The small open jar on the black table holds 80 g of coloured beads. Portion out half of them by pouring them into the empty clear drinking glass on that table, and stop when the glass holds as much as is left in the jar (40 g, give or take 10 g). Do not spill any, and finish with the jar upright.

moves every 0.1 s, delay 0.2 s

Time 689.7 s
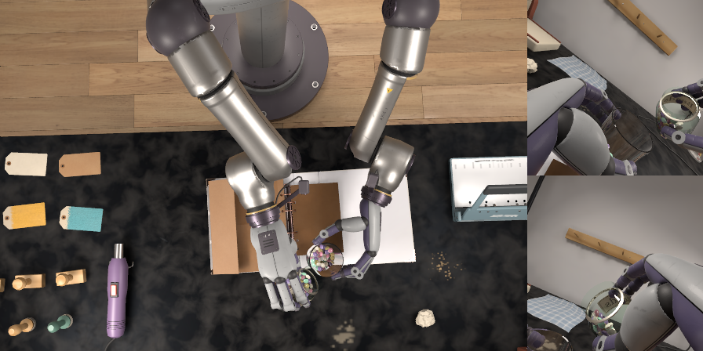C584 R520724224540568439499434425057t518513637i526586638m506588638r485585634 L536743238415526454452500588061t517486637i526408638m505409638r485413634

R485507490510500485500 L501500498500498500500i501513499r497501500
R485508491510500486500 L502500496500497500500i501513499r497501500
R485509491510500486500 L502500495500496500500i501513499r497501500
R485510491510500485500 L504499494500496500500i501513499r497501500
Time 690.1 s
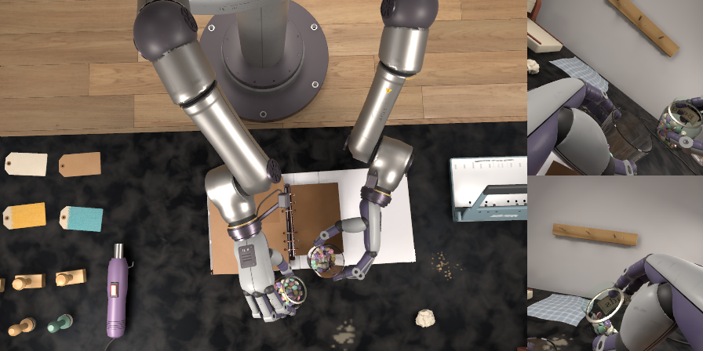C584 R514727220555567450486449415057t518513637i526586638m505588638r485585634 L536743237417526451450500586061t517486637i526408638m506409638r485413634

R485512490511501486500 L504500492500496500500i501513499r497501500
R486512491510500486500 L505500490500495500500i502513499r497501500
R485514491510500485500 L505501489500495500500i502513499r497501500
R485515491510500485500 L506501489499495500500i502513499r497501500
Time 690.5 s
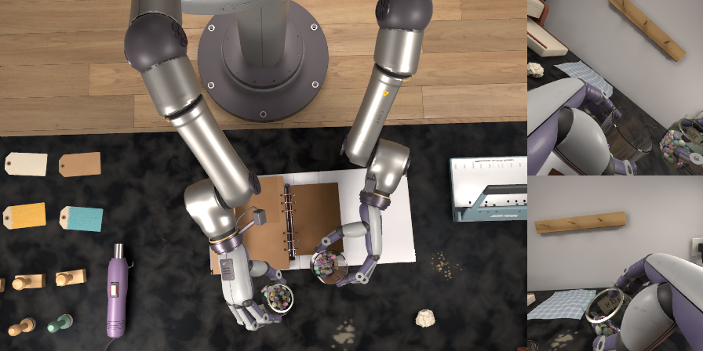C584 R508731216569561461477467408057t517513637i526586638m505588638r485585634 L538743233420526446444500583061t517486637i526408638m506409638r485413634

R487516491510500485500 L507503487499495500500i502513499r497501500
R486520491511501485500 L507504485500494500500i502513499r497501500
R486523492510501487500 L507506484500494500500i502513499r497501500
R485528491508500488500 L508510483500495500500i502513499r497501500
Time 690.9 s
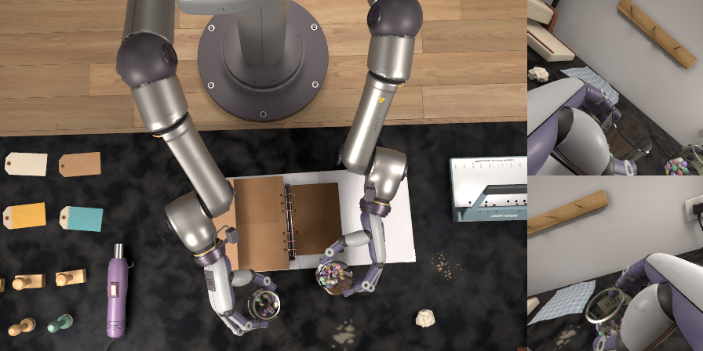C584 R503739213581550470472488405057t517513637i526586638m505588638r485585634 L542745227424526440438500578061t517486637i526408638m505409638r485413634

R487528492505500492500 L507514486500496500500i502513499r497501500
R491525495502500496500 L505513491500497500500i502513499r497501500
R494518497 L503511495i502513499r497501500
R497513498 L502508497i502513499r497501500
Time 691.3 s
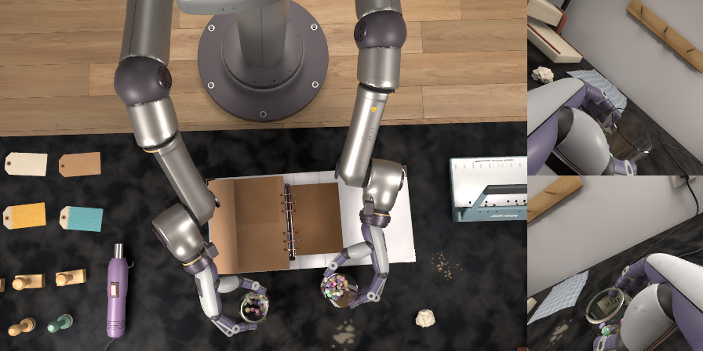C584 R498750210587543474472499404057t517513637i526586638m506588638r485586634 L544750221428526436434500575061t517486637i526408638m506409638r485413634

R498506499 L501504499i502513499r497501500
R499504500 Li502513499r497501500
L500500500i502513499r497501500
Li502513499r497501500
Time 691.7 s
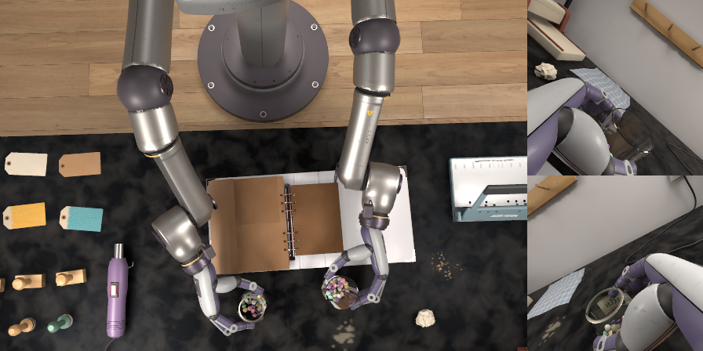C584 R497754209587542474472499404057t517513637i526586638m506588638r485585634 L545752220428526436433500574061t517486637i526408638m505409638r485413634

Li502513499r497501500
R500500500 Li502513499r497501500
Li502513499r497501500
Li502513499r497501500
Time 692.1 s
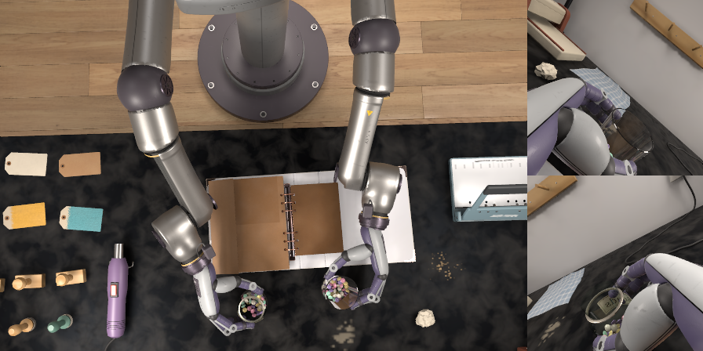C584 R497754209587542474472499404057t517513637i526586638m506588638r485585634 L545752220428526436433500574061t517486637i526408638m506409638r485413634

Li502513499r497501500
Li502513499r497501500
Rt500514499i499493499m500494499r500498500 Lt501487499i501506500m500505499r498500500
Rt499500500i500501500m500501500r500501500 Lt501500500i500500501m500501500
Rt500499500 Lt500501500i500499500m500499500r500499500
Rt500499500i500502500m500502500r500502500 Lt500501500i500499500m500498500r500498500
Rt500499500i500502500m500502500r500502500 Lt500501500i500498500m500498500r500497500
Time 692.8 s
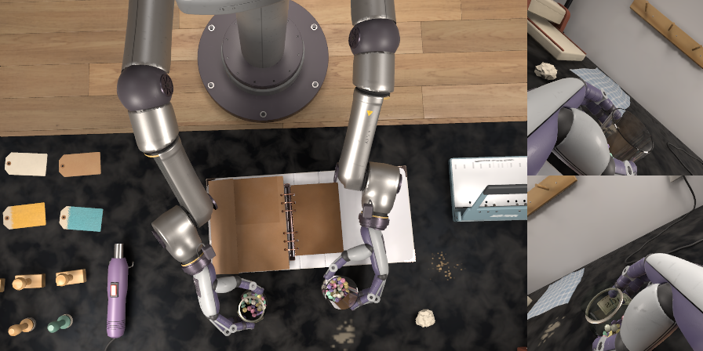C584 R497754209587542474472499404061t517511637i526587638m506589638r485587634 L545752220428526436433500574065t517488637i526406639m505408638r485412634

Rt500498500i500503500m500503500r500503500 Lt500502500i500497500m500497500r500497500
Rt500493500i501508500m500508500r499510500 Lt500510500i501492500m500492500r499489500
Rt500489500i501513500m500512500r499515500 Lt500515500i501488500m500488500r499485500
Rt500489500i501514500m500513500r499515500 Lt500511500i501492500m500491500r499487500
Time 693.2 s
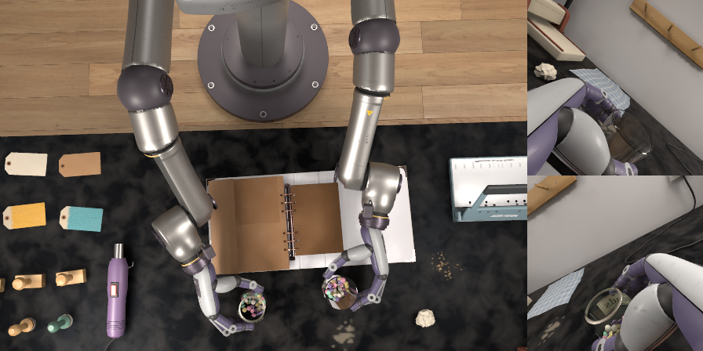C584 R497754209587542474471499404068t517508637i526592638m505593638r485591634 L545752220428526435433500574072t516492637i527402638m506403638r484407634

hold
Rt499497500 Li500501500
Rm500501500
R496498501 L503499503
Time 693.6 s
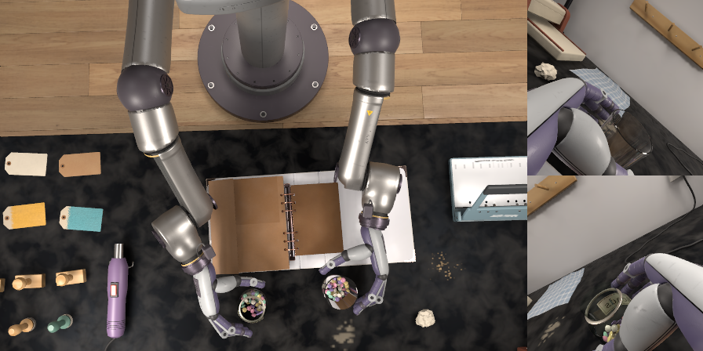C584 R497754209587542474471499404092t517497637i527605638m505606638r483606634 L545752220428526435433500574092t516503637i527395638m505394638r483394634

R489495504 L509497508
R480490506 L517493515
R474486508 L522490520
R469481509 L526487524500500500500i500499500
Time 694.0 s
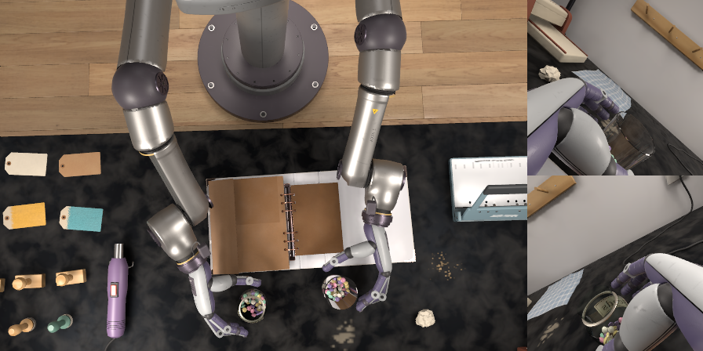C584 R492752211587542474471499404092t516497637i527605638m505606638r483606634 L549751224428526435433500574091t516503637i527395638m506394638r483394634

R465477511 L529484527
R466475511t500496500i500504500m500504500r500505500 L529481526t500504500i500495500m500495500r500495500
R469475510 L525479524
R474477508t500495500i500505500m500505500r500505500 L521481520t500505500i500496500m500495500r500495500
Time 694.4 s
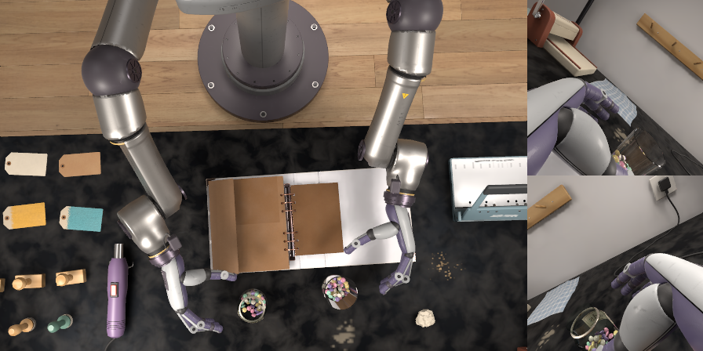C584 R476741216587542473471499404097t516494637i528608638m506608638r483608634 L562743236429526435432500574097t516505637i528392639m505392638r483391634

R480480506 L516483515
R487487504501500500500 L511488509
R494494502 L504494504
hold
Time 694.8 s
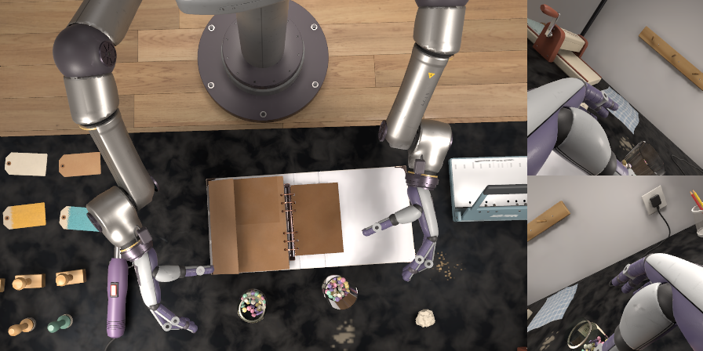C584 R469734218587542474471500404104t516491637i528611638m505611638r483612634 L568737241429526435433500574103t516509637i528389639m506389638r483388634

L500500500
hold
hold
hold
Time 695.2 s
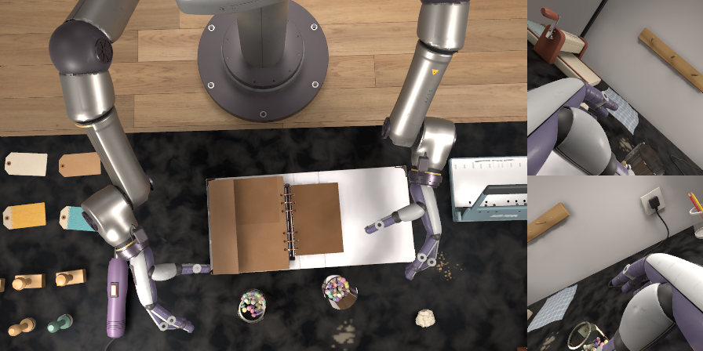C584 R469733218587542474471500404104t516491636i528611638m505611638r483612634 L568737241428526435433500574103t516509637i528389639m506388638r483388634

hold
hold
hold
hold
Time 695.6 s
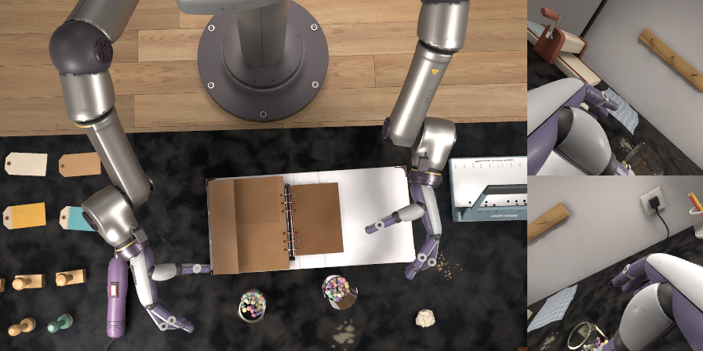C584 R469734218587542474471500404104t516491636i528611638m506611638r483612634 L568737241428526435433500574103t516509637i528389639m506388638r483388634

hold
hold
hold
hold
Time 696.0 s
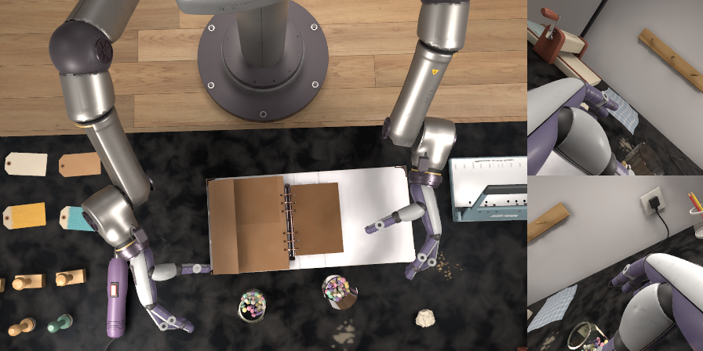C584 R469734218587542474471500404104t516491636i528611638m506611638r483612634 L568737241428526435433500574103t516509637i528389639m506388638r483388634

done
